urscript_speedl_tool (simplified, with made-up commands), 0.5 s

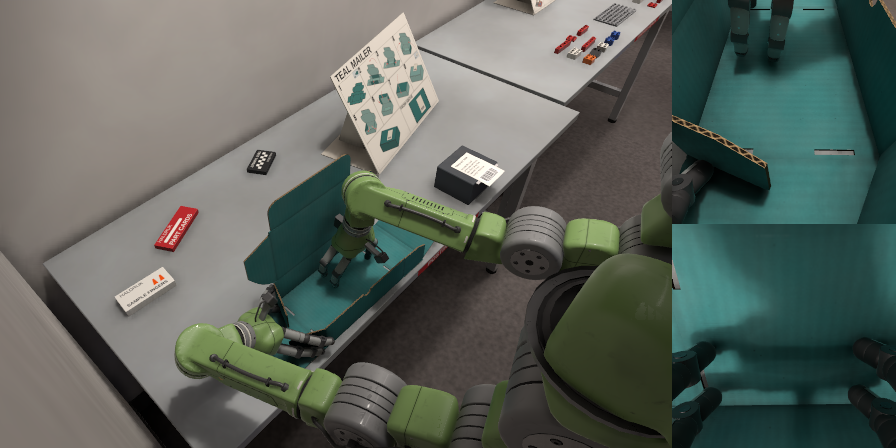R 3 872 687, -14 98 13, -69 -1 -72, 92, tips 18 -54 147, 18 55 147, -18 54 146, -18 -54 147. L -103 866 534, 55 59 59, 71 3 -70, 126, tips 19 90 138, 18 -88 140, -18 -60 147, -18 78 145. Base. Camera 893, -2 73 68, 100 2 0

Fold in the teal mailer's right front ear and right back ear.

right: speedl(in_tool([0.015, -0.059, -0.174, -0.11, 0.14, 0.38]), a=5)
right: rq_move(0)
right: set_thumb([-0.001, -0.055, -0.010])
right: set_index([0.000, 0.057, -0.012])
right: set_middle([0.000, 0.053, -0.009])
right: set_ring([0.000, -0.053, -0.011])
left: speedl(in_tool([0.000, -0.001, 0.000, 0.00, 0.00, 0.00]), a=5)
left: rq_move(0)
left: set_thumb([0.000, 0.000, 0.000])
left: set_index([0.000, 0.000, 0.000])
left: set_middle([0.000, 0.000, 0.000])
left: set_ring([0.000, 0.000, 0.000])
set_base([0.000, 0.000, 0.000])
